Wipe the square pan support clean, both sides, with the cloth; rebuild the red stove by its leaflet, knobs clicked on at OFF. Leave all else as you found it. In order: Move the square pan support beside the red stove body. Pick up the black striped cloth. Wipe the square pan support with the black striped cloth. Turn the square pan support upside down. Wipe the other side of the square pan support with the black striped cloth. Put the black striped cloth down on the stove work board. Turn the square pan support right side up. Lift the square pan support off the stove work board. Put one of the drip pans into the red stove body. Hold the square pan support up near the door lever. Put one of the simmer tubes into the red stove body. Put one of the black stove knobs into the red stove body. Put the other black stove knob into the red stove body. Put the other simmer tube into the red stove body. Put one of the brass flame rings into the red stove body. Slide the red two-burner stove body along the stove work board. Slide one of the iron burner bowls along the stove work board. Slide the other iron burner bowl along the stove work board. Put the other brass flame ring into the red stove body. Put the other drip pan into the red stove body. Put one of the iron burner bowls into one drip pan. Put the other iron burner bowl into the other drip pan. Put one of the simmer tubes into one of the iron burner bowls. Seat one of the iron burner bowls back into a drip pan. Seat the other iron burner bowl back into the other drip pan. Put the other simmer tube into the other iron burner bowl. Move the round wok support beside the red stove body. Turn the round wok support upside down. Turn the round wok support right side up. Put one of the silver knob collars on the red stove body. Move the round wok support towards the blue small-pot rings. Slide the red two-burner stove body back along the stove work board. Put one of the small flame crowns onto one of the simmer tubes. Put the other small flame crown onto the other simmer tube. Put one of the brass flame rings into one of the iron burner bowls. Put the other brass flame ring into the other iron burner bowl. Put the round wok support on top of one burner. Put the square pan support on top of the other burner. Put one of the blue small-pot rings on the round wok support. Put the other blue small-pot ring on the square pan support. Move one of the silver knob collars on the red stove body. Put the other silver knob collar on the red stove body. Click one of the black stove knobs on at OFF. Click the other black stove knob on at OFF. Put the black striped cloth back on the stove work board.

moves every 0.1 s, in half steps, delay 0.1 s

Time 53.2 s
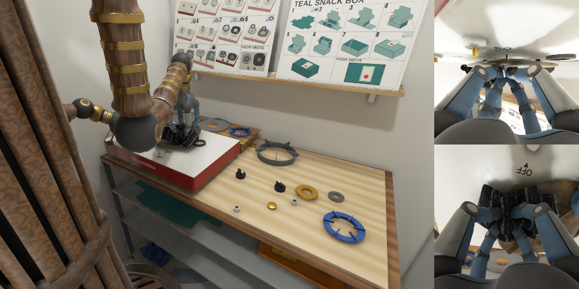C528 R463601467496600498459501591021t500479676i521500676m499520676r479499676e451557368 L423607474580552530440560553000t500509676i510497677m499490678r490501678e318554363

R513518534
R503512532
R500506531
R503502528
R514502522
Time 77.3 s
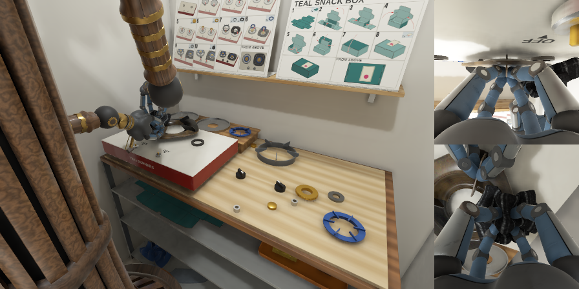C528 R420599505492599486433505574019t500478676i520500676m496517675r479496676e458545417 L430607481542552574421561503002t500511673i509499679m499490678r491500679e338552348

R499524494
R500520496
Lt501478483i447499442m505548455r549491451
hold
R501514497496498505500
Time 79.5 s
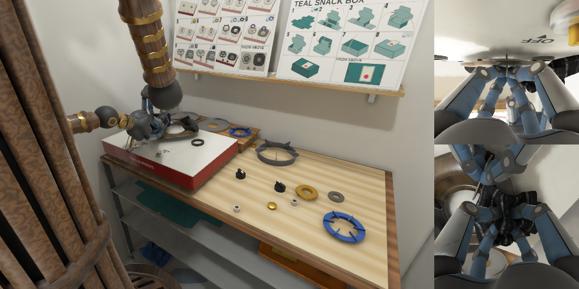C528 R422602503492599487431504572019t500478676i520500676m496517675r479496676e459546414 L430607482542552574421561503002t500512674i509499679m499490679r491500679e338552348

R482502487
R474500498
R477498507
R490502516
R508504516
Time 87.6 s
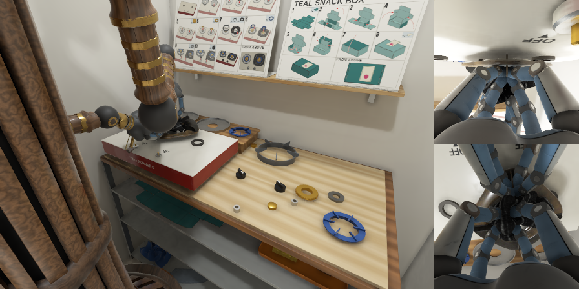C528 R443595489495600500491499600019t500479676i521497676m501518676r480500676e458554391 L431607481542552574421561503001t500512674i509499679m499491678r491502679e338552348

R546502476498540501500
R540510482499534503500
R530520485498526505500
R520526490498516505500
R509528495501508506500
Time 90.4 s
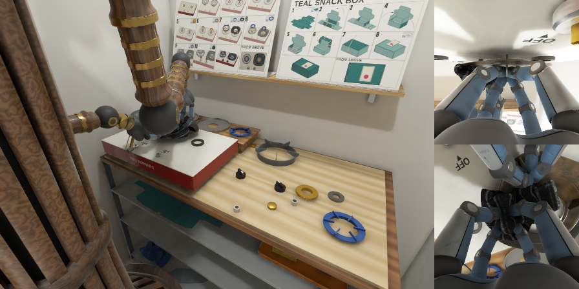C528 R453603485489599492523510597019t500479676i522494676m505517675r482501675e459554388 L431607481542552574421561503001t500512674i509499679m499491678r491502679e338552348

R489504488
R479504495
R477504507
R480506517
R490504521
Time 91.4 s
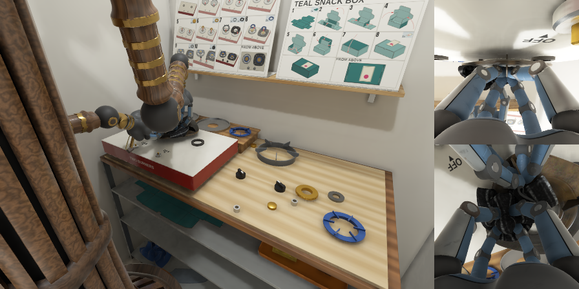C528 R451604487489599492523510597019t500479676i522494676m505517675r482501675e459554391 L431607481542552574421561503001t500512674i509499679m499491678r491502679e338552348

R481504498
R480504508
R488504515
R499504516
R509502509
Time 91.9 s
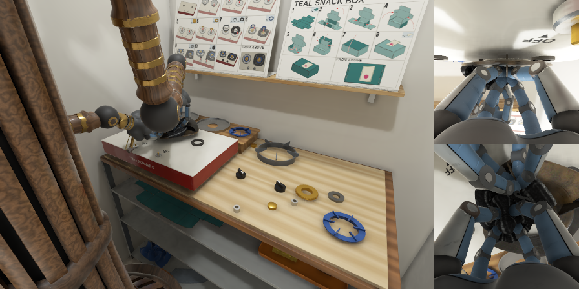C528 R448604488489599492523510597019t500479676i522494676m505517675r482501675e459554392 L431607481542552574421561503001t500512674i509499679m499491678r491502679e338552348

R513502498
R507502487
R500502482
R492502484
R490502489
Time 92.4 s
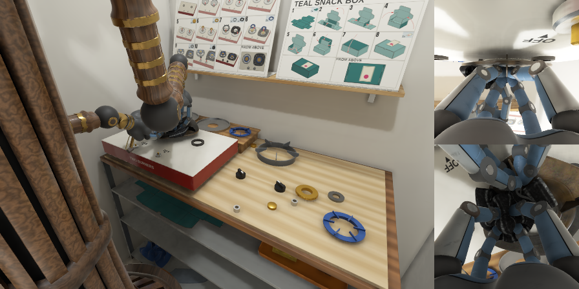C528 R450605488489599493523510597019t500479676i522494676m505517675r482501675e459554391 L431607481542552574421561503001t500512674i509499679m499491678r491502679e338552348

R495502491
R503502492
R512502489
R517502489
R515504490
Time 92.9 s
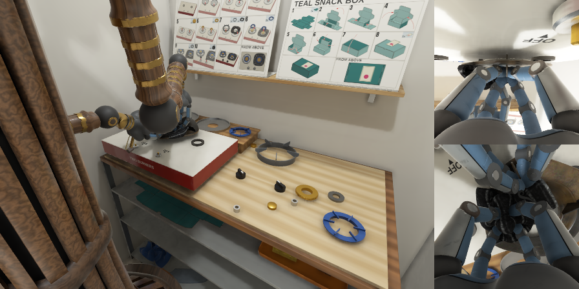C528 R450604486489599493523510597019t500479676i522494676m505517675r482501675e459554389 L431607481542552574421561503001t500512674i509499679m499491678r491502679e338552348

R512506492
hold
hold
R499498498500500500500
R501498493
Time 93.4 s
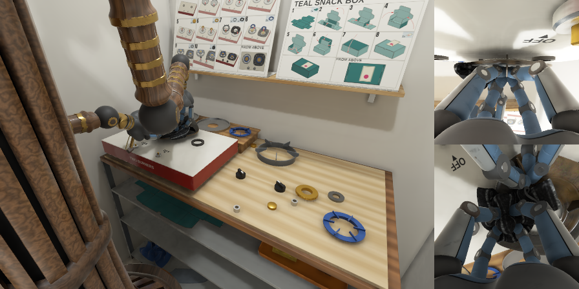C528 R452604486488599493523510597019t500479676i523494676m505517675r482501675e459554388 L431607481542552574421561503001t500512674i509499679m499491678r491502679e338552348

R503498487499502498500
R503488487503504496500
R501474488506506495500
R496466500509508491500
R489462517512510489500
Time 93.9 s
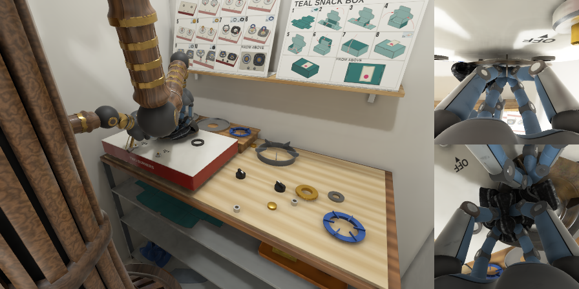C528 R453601484490599496525506597019t500479676i523494676m505517675r482501675e458555385 L431607481542552574421561503001t500512674i509499679m499491678r491502679e338552348

R482468539512512492500
R475478556506512495500
R468490570503512496500
R464496579501512497500
R465496581501512497500
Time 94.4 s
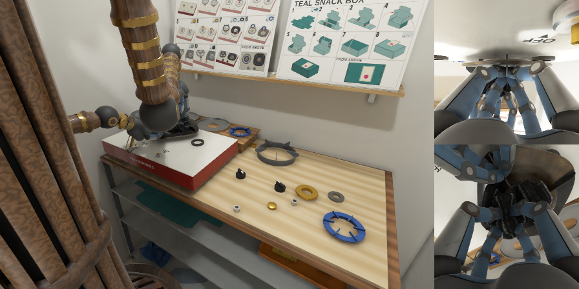C528 R448595496496600504535497594019t500479675i523494676m505517676r482502675e459553394 L431607481542552574421561503001t500512674i509499679m499491678r491502679e338552348

R463496582502510499500
R463496582502510499500
R465496581502512499500
R468500575502512499500
R472506564502510499500
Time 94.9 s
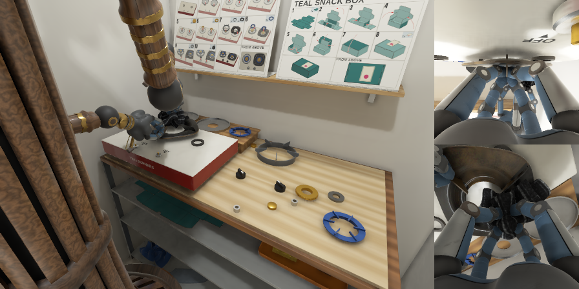C528 R438595519498600504544498590019t500479675i523494676m506517676r483503675e459545416 L431607481542552574421561503001t500512674i509499679m499491678r491502679e338552348

R479518547502508499500
R485526532
R494532514
R498532501503502501500
R499524498
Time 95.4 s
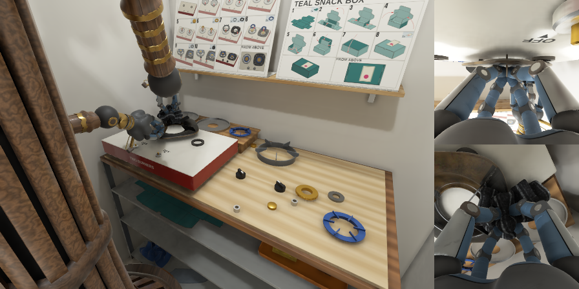C528 R433600531498600503548498588019t500479675i523494676m506517676r483503675e456539427 L431607481542552574421561503001t500512674i509499679m499491678r491502679e338552348

R499516498
hold
hold
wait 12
R500506496
R501506493
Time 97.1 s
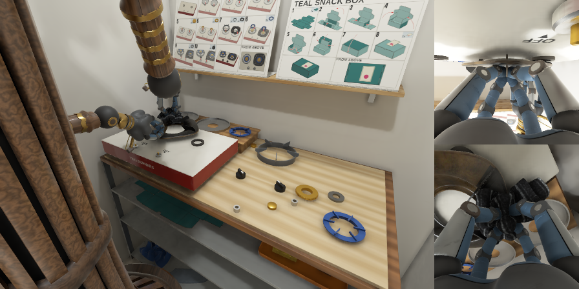C528 R433604531498600505548497587018t500479675i523494676m507517676r483503675e456539426 L430607481542552574421561503001t500512674i509499679m499491678r491502679e338552348

R503508489
R509510482
R511510474
R515510468
R518512464
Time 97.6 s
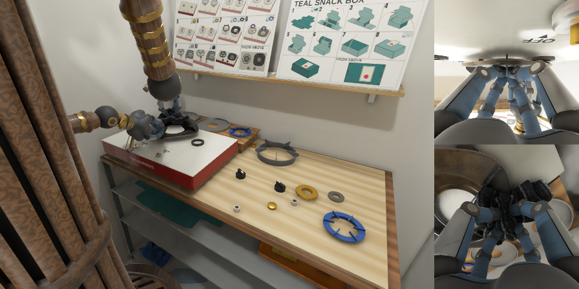C528 R435604528497600505548497587018t500480675i523494676m507517676r483503675e457541423 L430607481542552574421561503001t500512674i509499679m499491678r491502679e338552348

R517512467
R513512473
R511510481
R509508487
R508510489
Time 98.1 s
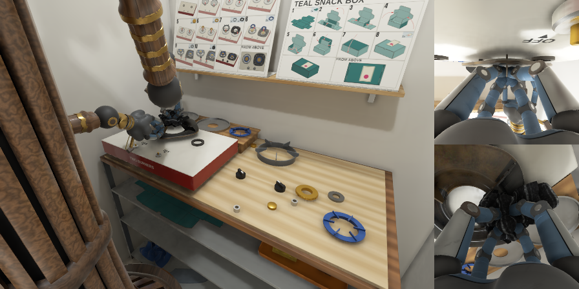C528 R438604523497600506549496587018t500479675i523494676m507517676r483503675e458544417 L430607481542552574421561503001t500512674i509499679m499491678r491502679e338552348

R507508487
R503508487
R497508490
R493508490
R493508490
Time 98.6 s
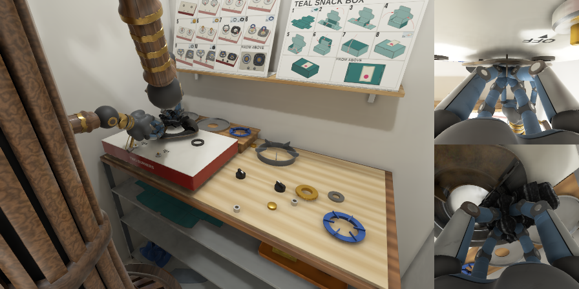C528 R439605522497600506549496587018t500480675i523494676m507517676r483503675e458545416 L430607481542552574421561503001t500512674i509499679m499491678r491502679e338552348

R495508489
R499506489
R504506494
R507508496
hold
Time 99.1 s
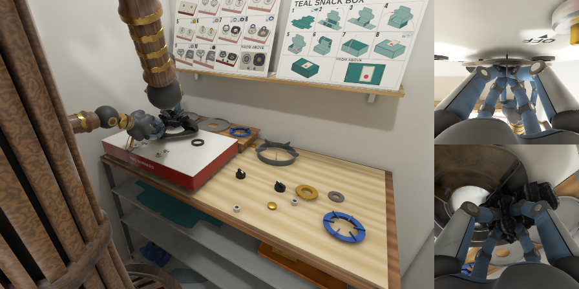C528 R438605522497600505549497587018t500479675i523494676m507517676r483503675e458545415 L430607481542552574421561503001t500512674i509499679m499491678r491502679e338552348

R504506494
hold
R499508494
R497508495
R495506496
R496506497
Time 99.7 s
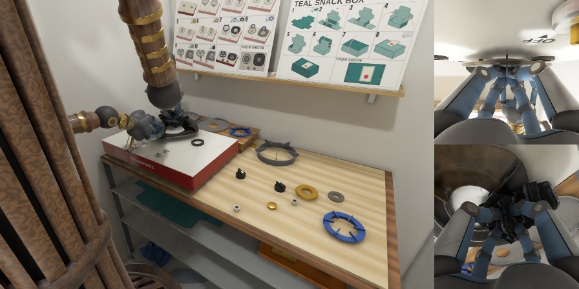C528 R439605521497600505549497587018t500480675i523494676m507517676r483503675e458545415 L430607481542552574421561503001t500512674i509499679m499491678r491502679e338552348

R498508501
R494506510
R490504521
R489504526
R489502526
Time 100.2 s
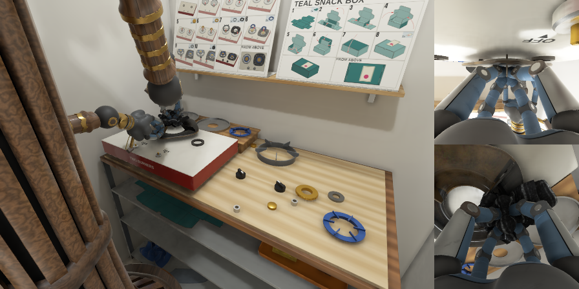C528 R437605525497600505549497587018t500479675i523494676m507517676r483503675e458544419 L430607481542552574421561503001t500512674i509499679m499491678r491502679e338552348

R491504518
R495504512
hold
hold
hold
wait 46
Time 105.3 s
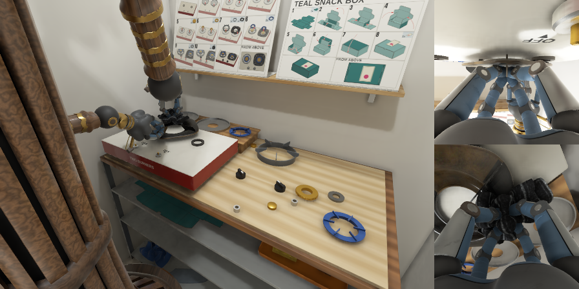C528 R436604529498600504548497587018t500479675i523494676m507517676r483503675e457541423 L430607481542552574421561503001t500512674i509499679m499491678r491502679e338552348

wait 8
R498496501499500498500
R498492501499496498500
R499482503500492500500
R497470504500490500500
R491462500500484500500
R484464495498476501500
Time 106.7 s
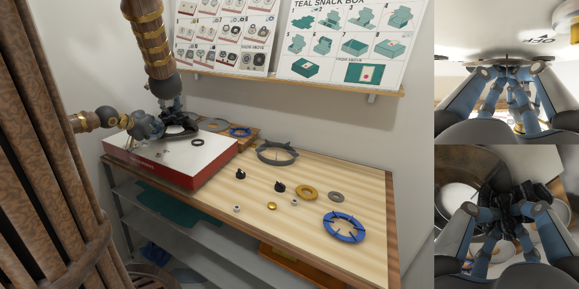C528 R436600530497600504543498590019t500479675i523494676m506517676r483503675e457540425 L430607481542552574421561503001t500512674i509499679m499491678r491502679e338552348

R475474486496468502500
R465484480496462502500
R457492473496458502500
R454496472496456502500
R455496469495454503500
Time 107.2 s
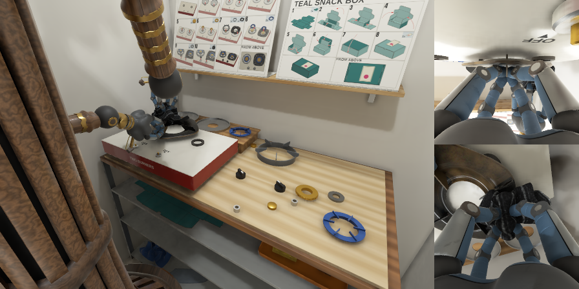C528 R428595526495600500514500599019t500479676i522496676m504517676r482501675e457540425 L430607481542552574421561503001t500512674i509499679m499491678r491502679e338552348

R459496467495454503500
R466498464497456504500
R472500458497456504500
R482500451498454501500
R489500447498454501500
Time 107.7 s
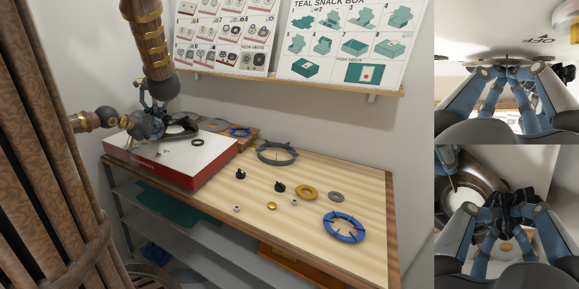C528 R418594516494600495472503596019t500479676i521497676m501517676r481499675e456541423 L430607481542552574421561503001t500512674i509499679m499491678r491502679e338552348

R491502444498454501500
R494502445498454501500
R494506449498458501500
R495512455496464502500
R497520468495474503500
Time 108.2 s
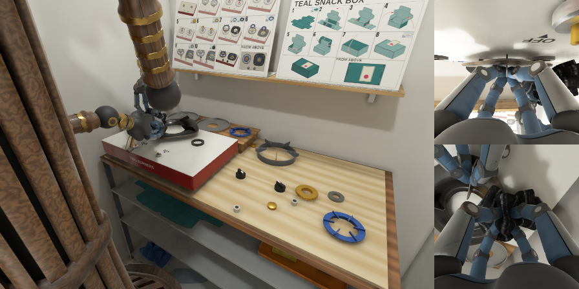C528 R415595502496600493435503576019t500479676i520499676m497517676r479497676e457547413 L430607481542552574421561503001t500512674i509499679m499491678r491502679e338552348

R497528477492482502500
R498532487492490502500
R500530496493494504500
R500522500495498503500
R500514500495500503500
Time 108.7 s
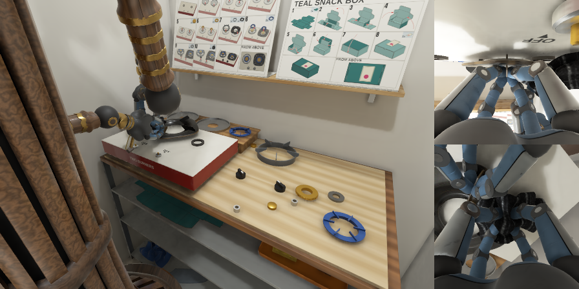C528 R415602497496599487425505566019t500479676i519500676m496517675r479496676e457548410 L430607481542552574421561503001t500512674i509499679m499491678r491502679e338552348

R499508498
R501506497498498501500
hold
hold
hold
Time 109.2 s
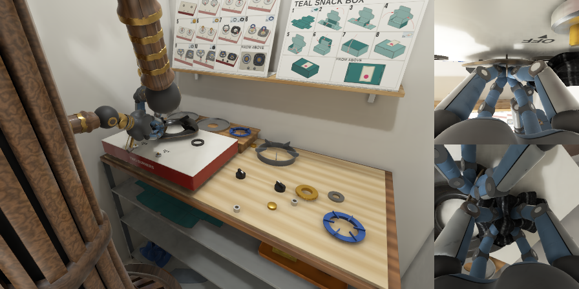C528 R415604497495599486425505565019t500479676i520500676m496517675r479496676e457547411 L430607481542552574421561503001t500512674i509499679m499491678r491502679e338552348

R504506498
R509506500
R514506502
R520508503
R518508504
R511506503
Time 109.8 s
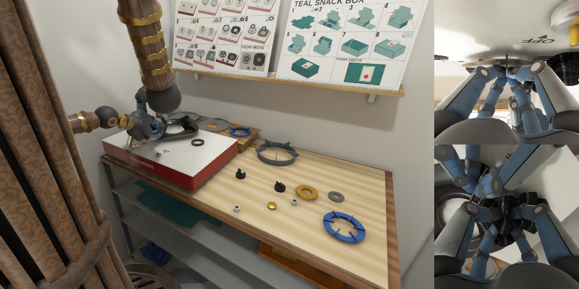C528 R417604498495599486424505565019t500479676i520500676m496517675r479496676e458547411 L430607481542552574421561503001t500512674i509499679m499491678r491502679e338552348

R501504502
R494504501
R496506502
R503506501
R509506500
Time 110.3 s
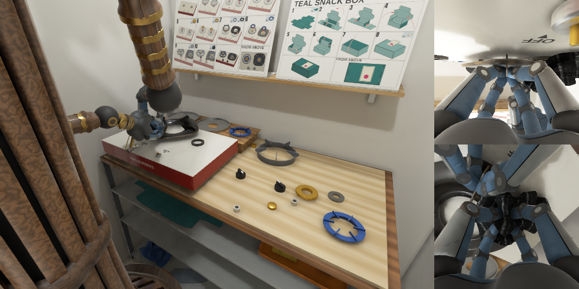C528 R418604499495599486425505565018t500479676i520500676m496517675r479496676e458547412 L430607481542552574421561503001t500512674i509499679m499491678r491502679e338552348

R511508499
R504506495
R497504490
hold
R504506494
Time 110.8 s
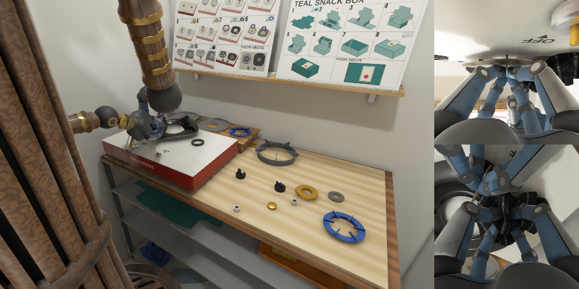C528 R418604499495599486424505565019t500479676i519500676m496517675r479496676e458547411 L430607481542552574421561503001t500512674i509499679m499491678r491502679e338552348

R517508498
R526508502
R527508504
R523508506
R519508506
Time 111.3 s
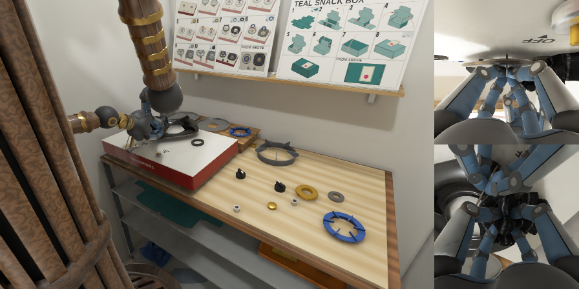C528 R422604499494599486424505565018t500479676i520500676m496517675r479496676e459547411 L430607481542552574421561503001t500512674i509499679m499491678r491502679e338552348

R513508504
R512508505
R513508504
R513508503
R508506498
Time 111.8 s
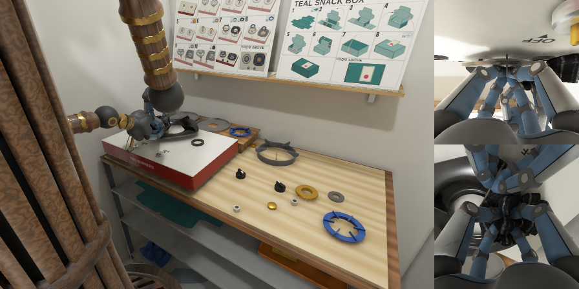C528 R425604500495599486424505565018t500479676i520500676m497517675r479496676e460547412 L430607481542552574421561503001t500512674i509499679m499491678r491502679e338552348

R507506496
R507506496
hold
R507506501
R505506502
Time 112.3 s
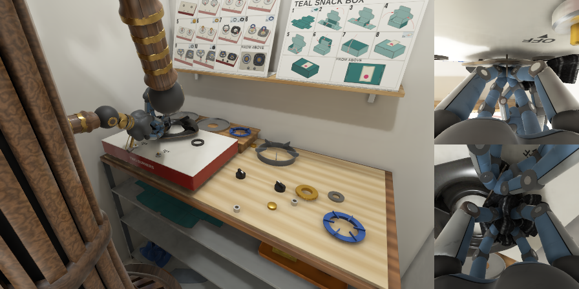C528 R425604500495599486424505565019t500479676i520500676m496517675r479496676e460547411 L430607481542552574421561503001t500512674i509499679m499491678r491502679e338552348

R502504504
hold
R504506503
R505506502
R504504500
R504504498
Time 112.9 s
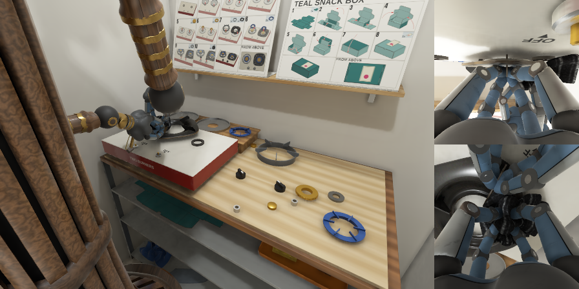C528 R425604500495599486425505565018t500479676i520500676m496517675r479496676e460547411 L430607481542552574421561503001t500512674i509499679m499491678r491502679e338552348

hold
R500506500
R496504500
R485502497
R474502493
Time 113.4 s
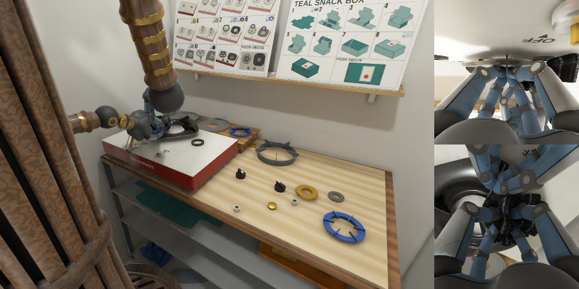C528 R425604500495599486425505566018t500479676i519500676m496517675r479496676e460547411 L430607481542552574421561503001t500512674i509499679m499491678r491502679e338552348

R470500490
R471500492
R478502491
R486502494
R491502496
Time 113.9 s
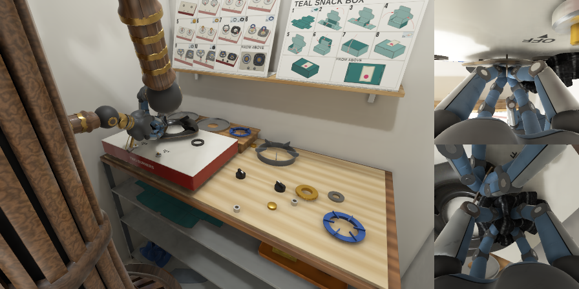C528 R419603498495599486425506565019t500479676i520500676m496517675r479496676e458547411 L430607481542552574421561503001t500512674i509499679m499491678r491502679e338552348

hold
hold
hold
R499496498500498500500
R499490498502498499500
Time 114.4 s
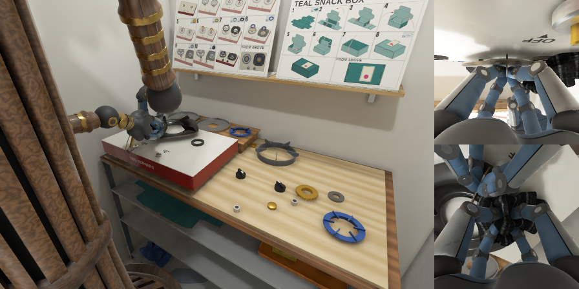C528 R418603498495599486424505565019t500479676i520500676m496517675r479496676e458547411 L430607481542552574421561503001t500512674i509499679m499491678r491502679e338552348

R501482497504498500500
R504472498509496500500
R512468496511494499500
R520470494508492498500
R529478492505490497500
